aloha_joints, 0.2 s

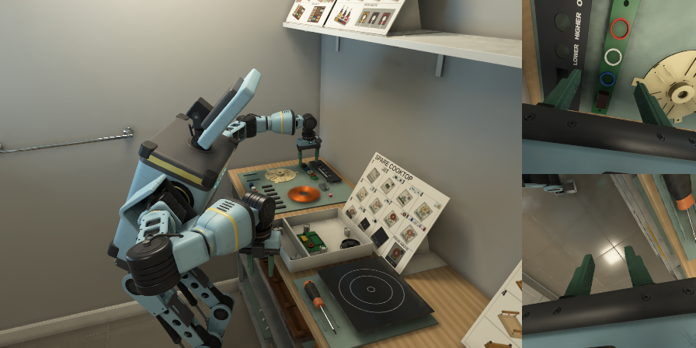R joints 150 73 -112 135 -76 90 -32, 351 -306 152, 0 1 -100, 100 4 0, 44. L joints 113 81 -88 67 90 -89 -80, 435 679 75, 0 0 -100, -91 -40 0, 77. Torso joints 410. Base. Camera 521 -1174 855, -16 89 -42, 99 16 -4
[1.973, 1.417, -1.534, 1.177, 1.570, -1.549, -1.395, 0.70, 2.611, 1.266, -1.963, 2.351, -1.325, 1.564, -0.560, 0.40, 0.410, 0.000, 0.000, 0.000]

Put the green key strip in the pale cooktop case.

[2.053, 1.414, -1.635, 1.177, 1.590, -1.533, -1.392, 0.70, 2.611, 1.266, -1.963, 2.351, -1.325, 1.564, -0.560, 0.40, 0.410, 0.000, 0.000, -0.001]
